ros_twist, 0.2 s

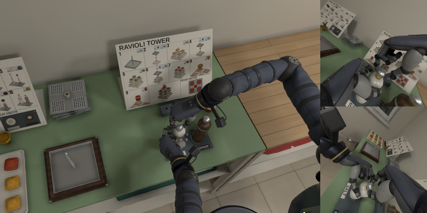R 539 -234 185, 0 0 -100, 90 45 0, 10, tips 15 27 124, 16 62 125, 7 43 71, -10 40 64, -21 40 58. L 539 -231 141, -13 -88 -45, -99 15 0, 31, tips 15 -14 124, 16 -75 125, 7 -45 63, -10 -43 56, -22 -42 51. Base. Camera 529 211 1015, 10 -51 -85, -95 -31 7

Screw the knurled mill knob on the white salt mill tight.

right_twist: {linear: {x: 0.000, y: 0.000, z: 0.000}, angular: {x: 0.00, y: 0.00, z: 0.00}}
right_gripper: {position: 0.016}
right_thumb: {thumb_x: -0.023, thumb_y: -0.091, thumb_z: 0.019}
right_index: {index_x: -0.011, index_y: 0.090, index_z: 0.019}
right_middle: {middle_x: 0.000, middle_y: 0.000, middle_z: 0.000}
right_ring: {ring_x: 0.000, ring_y: 0.000, ring_z: 0.000}
right_little: {little_x: 0.000, little_y: 0.000, little_z: 0.000}
left_twist: {linear: {x: 0.000, y: 0.000, z: 0.000}, angular: {x: 0.00, y: 0.00, z: 0.00}}
left_gripper: {position: 0.016}
left_thumb: {thumb_x: 0.000, thumb_y: 0.000, thumb_z: 0.000}
left_index: {index_x: 0.000, index_y: 0.000, index_z: 0.000}
left_middle: {middle_x: 0.000, middle_y: 0.000, middle_z: 0.000}
left_ring: {ring_x: 0.000, ring_y: 0.000, ring_z: 0.000}
left_little: {little_x: 0.000, little_y: 0.000, little_z: 0.000}
cmd_vel: {linear: {x: 0.000, y: 0.000}, angular: {z: 0.00}}
